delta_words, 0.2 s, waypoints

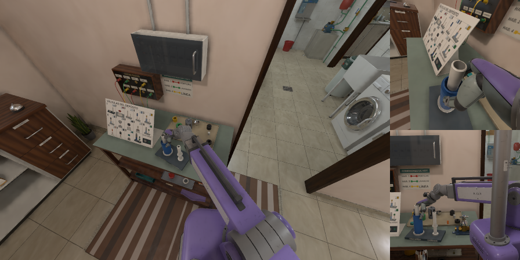R -197 724 524, -39 90 -19, -43 0 90, 49, tips 17 14 123, 24 78 123, 6 78 123, -8 29 64, -17 31 57. Base. Head 4 49. Camera 864, 0 75 66, 100 0 0

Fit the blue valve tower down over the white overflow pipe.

R left 1 down 3 near 1 tipright 1 close 15t500512498i499494500m500494499r500500499l501500500
